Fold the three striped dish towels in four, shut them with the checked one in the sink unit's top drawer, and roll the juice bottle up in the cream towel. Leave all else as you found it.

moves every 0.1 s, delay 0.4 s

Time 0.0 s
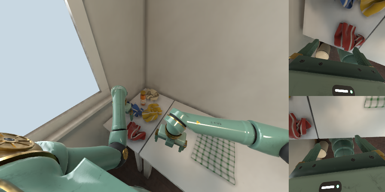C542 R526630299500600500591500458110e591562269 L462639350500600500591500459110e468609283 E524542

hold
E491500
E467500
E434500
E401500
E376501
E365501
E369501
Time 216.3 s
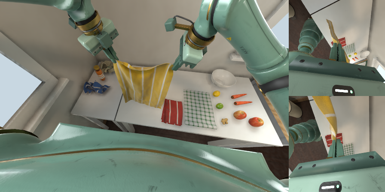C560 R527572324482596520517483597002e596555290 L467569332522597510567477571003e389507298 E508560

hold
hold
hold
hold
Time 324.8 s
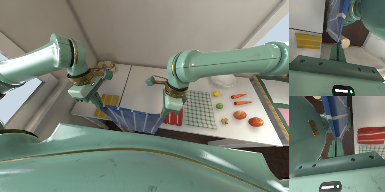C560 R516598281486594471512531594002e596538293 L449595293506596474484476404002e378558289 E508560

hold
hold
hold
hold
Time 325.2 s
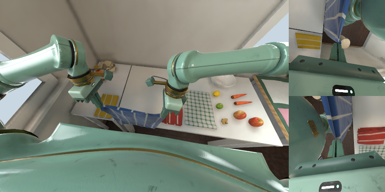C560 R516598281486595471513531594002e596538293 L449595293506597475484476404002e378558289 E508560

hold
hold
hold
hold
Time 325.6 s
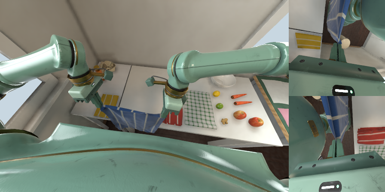C560 R516598281486595471513531594002e596538293 L449595293506597475484476404002e378558289 E508560

hold
hold
hold
hold
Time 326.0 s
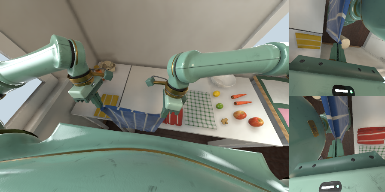C560 R516598281486595471513531594002e596538293 L449595293506597475484476404002e378558289 E508560

hold
hold
hold
hold
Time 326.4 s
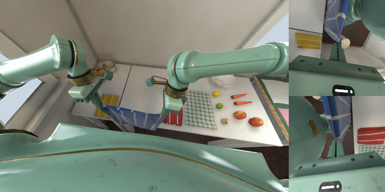C560 R516598281486595471513531594002e596538293 L449595293506597475484476404002e378558289 E508560

hold
hold
hold
hold
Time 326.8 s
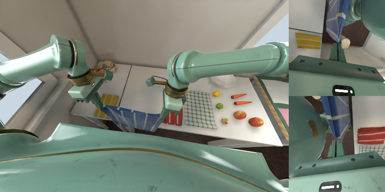C560 R516598281486595471513531594002e596538293 L449595293506597475484476404002e378558289 E508560

hold
hold
hold
hold
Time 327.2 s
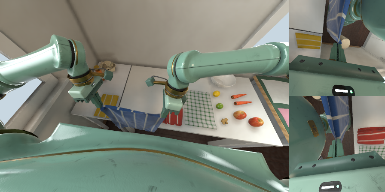C560 R516598281486595471513531594002e596538293 L449595293506597475484476404002e378558289 E508560

hold
hold
hold
hold
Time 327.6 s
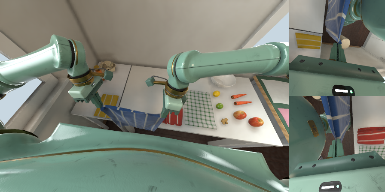C560 R516598281486595471513531594002e596538293 L449595293506597475484476404002e378558289 E508560

hold
hold
hold
hold
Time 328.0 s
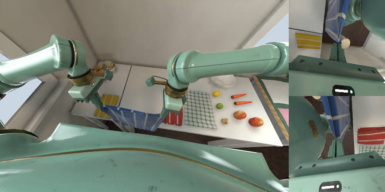C560 R516598281486595471513531594002e596538293 L449595293506597475484476404002e378558289 E508560

hold
hold
hold
hold
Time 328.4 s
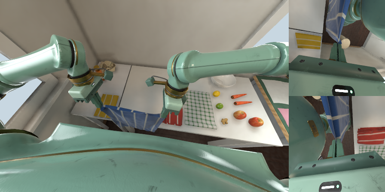C560 R516598281486595471513531594002e596538293 L449595293506597475484476404002e378558289 E508560

hold
R503503515504500499500 L502503515503500499500
R506505531508500499500 L504506531506500499500
R507507539510500499500e503504498 L505507538507500499500e510511507
R507507539510501498500e502505499 L505506538507499499500e510512506
R507506538511501498500 L504506536508499499500e510511506
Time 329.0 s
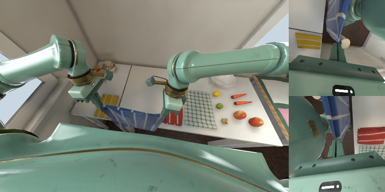C560 R516598281486595471513531594002e596538293 L449595293506597475484476404002e378558289 E508560

R507505537511500498500 L504506536508499499500e510510506
R506506535509500499500 L504506535507500499500e511511506
R506506535507501499500 L504506534507500499500
R506506533507501499500 L504506533507500500500
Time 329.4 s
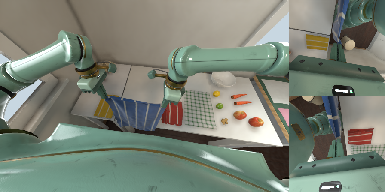C560 R518601296487598483514519597002e596540292 L451597307508598483484484403002e381562292 E508560

R506505532507500498500 L504505533507499500500
R506505532507500498500 L504505532507499499500
R506506533506500499500 L503506532507500499500e515514504
R506507533506500499500 L503507533507500500500
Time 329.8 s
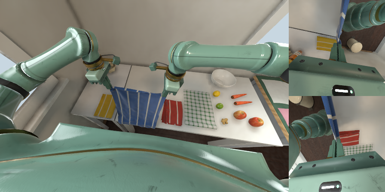C560 R521604311489599495514507599002e596541293 L454600322510599492485494401002e386566294 E508560

R506508534507501499500 L504508533507499500500
R506510535507501499500 L504509535507499499500
R506512535507500499500 L504512535507500499500
R506516534507500499500 L504517534507500500500e522519500
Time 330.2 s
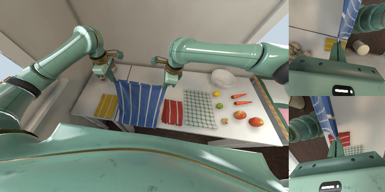C560 R523606326490599504514498599002e594543294 L456602336511599501485503401002e392570297 E508560

R506520531506501498500 L503520531507499500500
R505524525505501499500 L503524524506499500500
R504529519505500499500 L501528518506499500500
R503532513505500499500 L500532512505500500500
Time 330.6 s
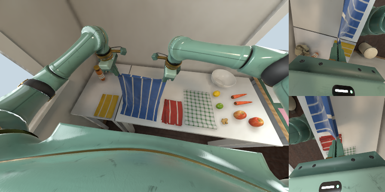C560 R525611340491599512515489598002e591547295 L458607350513599509485511402002e400576299 E508560

R502534509504500499500 L500535509504500500500
R503535508504500499500 L500535508504499500500
R503533507504501499500 L500532508504499500500
R502521504 L499520504503500500500
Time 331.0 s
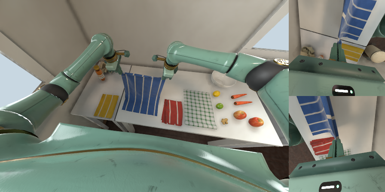C560 R527621351492598519515483597002e586554295 L459617361513598516486518403002e408583298 E508560

L498507501
L498501500
hold
hold
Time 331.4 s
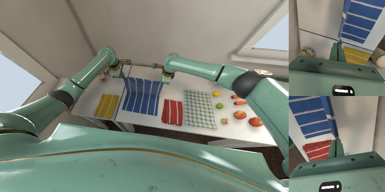C560 R527634355493597523515478596002e582563294 L460630364513597520487522403002e411589294 E508560

hold
hold
hold
hold
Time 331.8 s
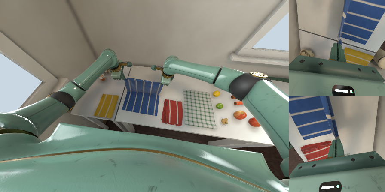C560 R527638356494597525516477596002e581564294 L460634365514597522486524404002e411589294 E508560

hold
hold
hold
hold
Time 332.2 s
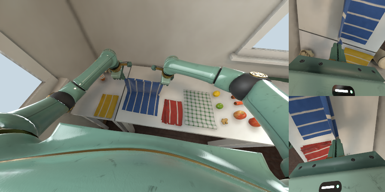C560 R527638356494597525516477596002e581564294 L460634365514597522486524404002e411589294 E508560

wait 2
R499507493501500499500 L497507494501500501500
R497515486502500499500 L496516488502499501500
R495519483503500498500 L496520485503499501500
R495518484503500498500 L496519485503500501500e494512481
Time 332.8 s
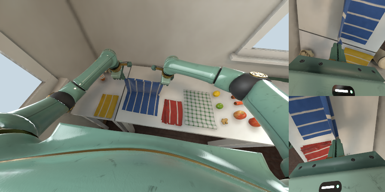C560 R527638356494597525516477596002e581564294 L460634365514597522486524404002e411589294 E508560

R496516485503500498500 L496519486503500501500
R497514486503501498500 L496518487503500501500
R496513487503501498500 L496517488504499501500
R496513488503500498500 L496517489504499501500
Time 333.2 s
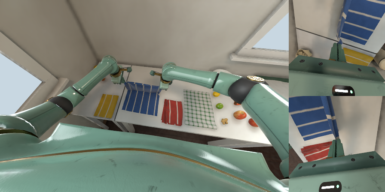C560 R526644350495596527515474595002e582567292 L459641360513596525487526404002e409592290 E508560

R497513487503500498500 L497517489504500501500
R497513487503500498500 L497517488503500501500
R497514487503500498500 L497517487503500501500
R498515487503500499500 L497516487504500500500
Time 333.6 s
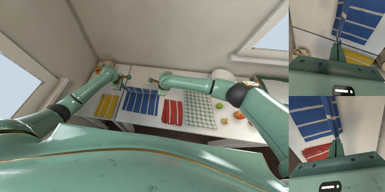C560 R524650345498595531515469594002e582571290 L457648355511595530487531406002e407596283 E508560

R498515487504500499500 L498515486504500499500
R498516485504500499500 L498516485504500499500
R498516485504500499500e499510493 L498516486504500500500
R499516486504500500500e499510493 L498516486504500500500
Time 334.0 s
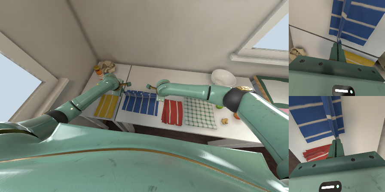C560 R523655340500594535514465593002e581575288 L456655351510594533487535407002e405598277 E508560

R498517485504500500500e498512492 L498516485504499499500
R498516486504500499500 L498516485504499499500
R498516486504500499500 L498516486504500500500
R499516486504500499500 L497516486504500500500
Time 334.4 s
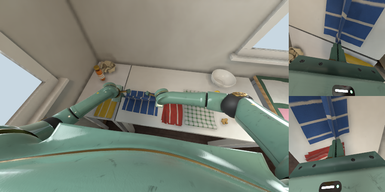C560 R522663334501591541514460590002e581580285 L455663344511591539487541410002e402600270 E508560

R499515486504500499500 L498515486505500499500
R499515486504501499500 L498515486504500499500
R499514486504500499500 L498514486503500500500
R498513487 L498513486
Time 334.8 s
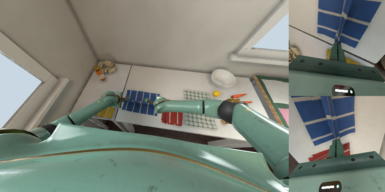C560 R521670327502589546514455588002e579585281 L454670338511589545488546412002e401602263 E508560

R498512487502500500500 L498512487502500500500
R499511488 L498512488
R499511488502500500500 L498511488502500500500
R498511488 L498510488
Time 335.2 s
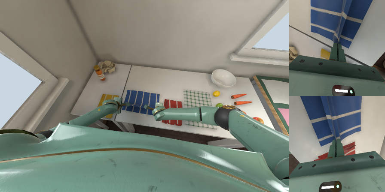C560 R520677321503586550513450585002e578590277 L453676332512586549488550414002e400603257 E508560

R499507492 L499506492
hold
hold
hold
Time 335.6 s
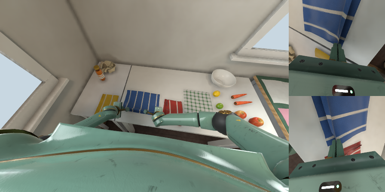C560 R519682316503585552514448584002e576594273 L453682327512585551488552416002e400604253 E508560

hold
hold
L499500500
hold
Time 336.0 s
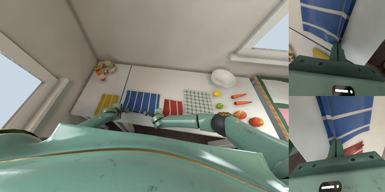C560 R519683315503585552514448584002e576595272 L452683326512585551488553416002e400604251 E508560

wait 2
R500500498500500500510 L499500499501500500510
R500500497500500500514 L499500498501500500514
R499500496 L500500496
R499500494 L500499495
R499500490e500500499 L499500492499499500500
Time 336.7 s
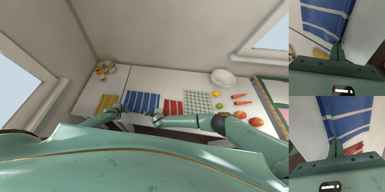C560 R519683315503585552514448584004e576595272 L452683326512585551488553416002e400604251 E508560

R499500487499500500500e501500498 L498500489498500500500
R498498485498500500500e503501497 L498498488497500500500
R498496485497501500507 L498496488497500500507
R498492486495502502500 L498491489496498499500
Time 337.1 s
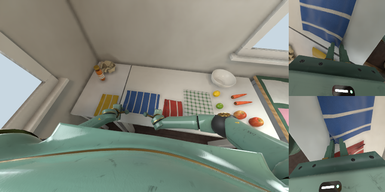C560 R519683313503585552514448584016e576596271 L452683325512585552488553416016e400604250 E508560

R499488489494504503507 L498488490494496499507
R500484491493505504500 L499485491492495499500
R500484493494505504500 L499484493492495499500
R500489497496503502500 L500489496
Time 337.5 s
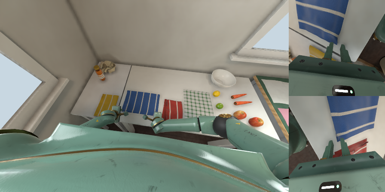C560 R518682308503586550514450585024e577596270 L451682320512586549489550414023e398603248 E508560

R500496499 L500496498
hold
hold
R501488501499506502504 L505487507497493498504
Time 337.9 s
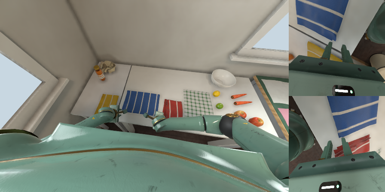C560 R518676303501591541523460589031e582594270 L450675316511591540496541409030e395601247 E508560

R502475502497513505508 L510475514495487496508
R502470503497516506500 L513469517494485496500
R502470503497516506504e508494503 L513469517494485496504
R502470503497515505500 L512470516494485496500
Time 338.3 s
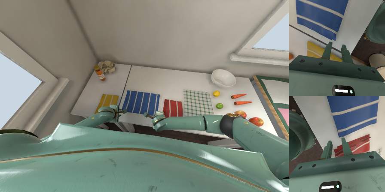C560 R518675303501592540524461589031e582594270 L450675316510591539497540408031e395601247 E508560

R502470503496515505504 L512470516494484496504
R502470503496516506500 L513470517494484496500
R502470503497516506504 L513470516494485496504
R502471503497515505500 L514471516494485496500
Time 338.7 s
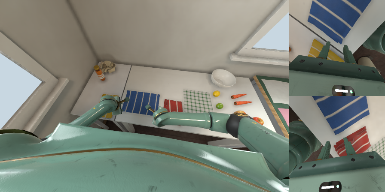C560 R519662304502593536547468582043e586592270 L455662323508594533520531407042e401604251 E508560

R501474504497515505500 L517473516494485497500
R500477505497516505500 L521476516495484498500
R499480505497517504500 L525479516495484498500
R498482504497517503500 L528480516494484498500
